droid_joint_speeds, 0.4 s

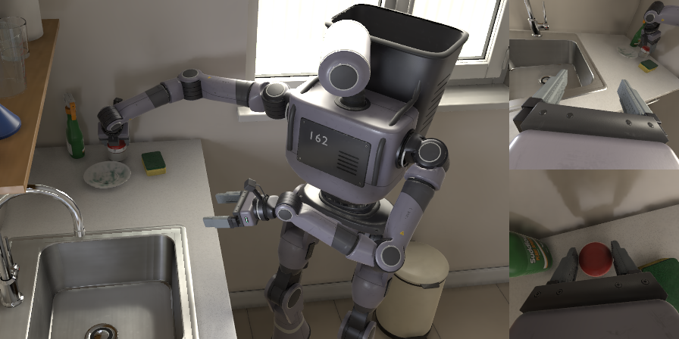R joints 69 81 -77 65 -122 101 121, 286 -730 59, -45 -41 -79, -67 74 -1, 61. L joints 51 5 -57 96 -129 43 -1, 460 -171 153, 32 -90 -30, -94 -34 2, 94. Torso joints 415. Camera 1505 645 1229, -68 -45 -58, -58 81 4

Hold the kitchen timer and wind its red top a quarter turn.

[0.00, 0.00, 0.00, 0.01, 0.00, 0.00, 0.01, 0.09, 0.00, 0.00, 0.00, 0.00, 0.00, 0.00, 0.00, 0.00, 0.000]
